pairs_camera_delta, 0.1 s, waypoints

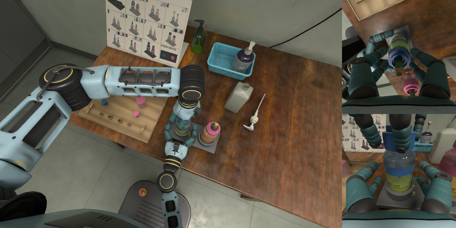R 45 51 677, 26 -83 49, 97 24 -10, 82, tips 19 -49 131, 19 49 132, -19 49 131, -19 -49 132. L 48 15 614, -1 41 91, 65 -69 32, 46, tips 19 31 131, 19 -31 131, -19 -31 131, -19 32 131. Base. Camera 711, 1 -41 -91

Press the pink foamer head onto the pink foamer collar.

R: position x=-1 y=+0 z=+0 rotation rx=+0.1 ry=-0.3 rz=-0.6 grip=+1 thumb thumb_x=+0 thumb_y=-1 thumb_z=+0 index index_x=+0 index_y=+1 index_z=+0 middle middle_x=+0 middle_y=+1 middle_z=+0 ring ring_x=+0 ring_y=+0 ring_z=+0 | L: position x=-3 y=-13 z=-25 thumb thumb_x=+0 thumb_y=+0 thumb_z=+0 index index_x=+0 index_y=+0 index_z=+0 middle middle_x=+0 middle_y=+0 middle_z=+0 ring ring_x=+0 ring_y=+1 ring_z=+0 | base forward=+0 left=+0 turn_left=+0.0
